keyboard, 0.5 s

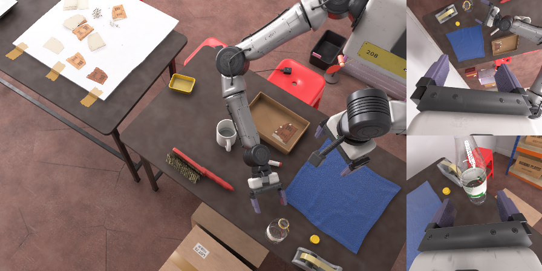R 226 1240 336, 27 38 -88, -96 0 -29, 84. L 302 779 338, -2 100 0, -43 -1 90, 94. Camera 1359, 0 90 43, 100 0 0

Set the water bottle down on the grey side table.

R> a11 r26 w32 i8 j3 z10
